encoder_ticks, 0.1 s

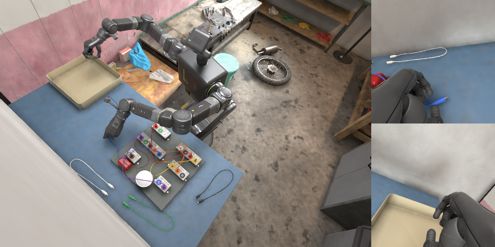R joints 118 87 -90 103 89 -48 19, 538 -435 189, 37 21 -90, 93 0 38, 11, tips 17 28 106, 18 66 108, 6 43 74, -10 40 66, -21 39 59. L joints 110 9 -106 75 61 -70 120, 670 -15 47, 23 -31 -92, -80 -60 0, 11, tips 18 -29 106, 18 -65 108, 6 -44 74, -10 -40 66, -21 -39 60. Torso joints 184. Base. Camera 766 607 1103, -40 -35 -85, -79 60 13
3393,3043,1028,3219,3064,1497,2268,11,17,28,106,18,66,108,6,43,74,-10,40,66,-21,39,59,3300,2147,845,2897,2741,1247,3408,11,18,-29,106,18,-65,108,6,-44,74,-10,-40,66,-21,-39,60,184,0,0,2048

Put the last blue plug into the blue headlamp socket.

3392,3042,1028,3218,3064,1497,2268,11,18,28,106,17,66,108,6,43,74,-10,40,66,-21,40,59,3297,2143,845,2886,2741,1246,3407,11,18,-29,106,18,-66,108,6,-44,74,-10,-40,65,-21,-39,59,184,0,0,2048
